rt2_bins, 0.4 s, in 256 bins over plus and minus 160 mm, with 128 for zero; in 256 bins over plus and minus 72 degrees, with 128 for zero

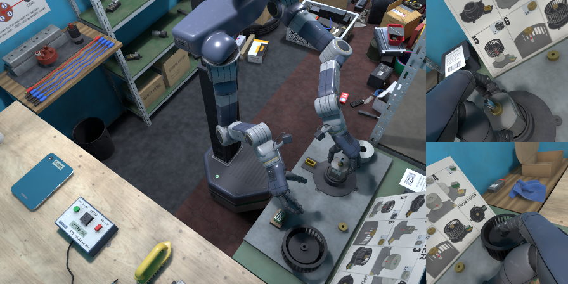R 514 -409 1067, 73 24 -64, 32 -95 0, 94, tips 15 -8 124, 23 100 126, 7 102 125, -10 40 66, -21 39 59. L 564 -202 1006, -2 -18 -98, -100 1 2, 53, tips 15 -13 125, 24 -82 125, 5 -81 125, -10 -43 56, -22 -42 51. Base. Camera 635 -886 2060, -40 41 -82, 80 59 -10

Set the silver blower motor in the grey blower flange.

0 128 128 128 128 128 128 4 128 128 128 128 128 128 128 128 128 128 128 128 128 128 128 128 128 109 128 128 128 153 128 128 128 128 128 128 128 128 128 128 128 128 128 128 128 128 128 128
